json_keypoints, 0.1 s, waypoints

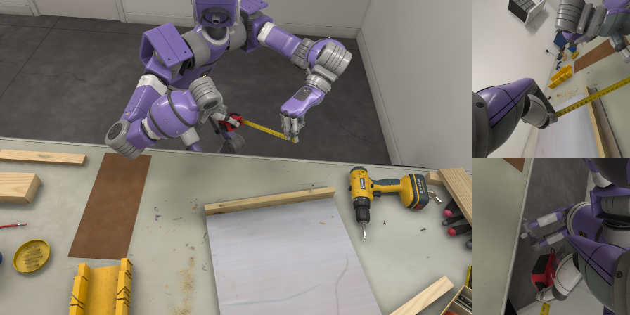R 363 -147 172, 36 59 -72, -91 5 -41, 48, tips 16 4 124, 13 89 125, 6 45 63, -10 43 55. L 603 -138 297, 30 -23 -93, 15 97 -20, 0, tips 15 -42 124, 17 -51 125, 6 -45 62, -10 -43 55. Camera 923 -647 951, -44 42 -79, 66 75 4
{"right": {"points": [319.7, -218.1, 258.1, 393.6, -148.5, 185.7, 332.0, -145.2, 157.7], "thumb": [16.0, 4.1, 124.4], "index": [13.1, 88.8, 125.0], "middle": [6.1, 44.9, 63.0], "ring": [-10.2, 43.2, 55.4]}, "left": {"points": [567.3, -110.0, 408.1, 604.2, -128.2, 295.0, 601.2, -147.6, 298.9], "thumb": [15.5, -41.6, 123.7], "index": [16.7, -51.0, 125.4], "middle": [6.3, -44.8, 62.4], "ring": [-10.0, -42.9, 55.5]}}

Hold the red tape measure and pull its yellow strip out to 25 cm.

{"right": {"points": [317.9, -219.0, 256.7, 385.9, -149.3, 181.7, 337.5, -145.3, 160.4], "thumb": [12.1, 47.1, 115.5], "index": [18.7, 46.2, 116.3], "middle": [6.1, 44.0, 62.9], "ring": [-10.1, 43.3, 55.3]}, "left": {"points": [566.6, -110.6, 408.8, 603.1, -129.4, 295.6, 600.0, -148.7, 299.6], "thumb": [18.4, -66.3, 112.1], "index": [22.5, -23.0, 110.6], "middle": [6.2, -45.0, 63.3], "ring": [-10.0, -42.9, 55.4]}}
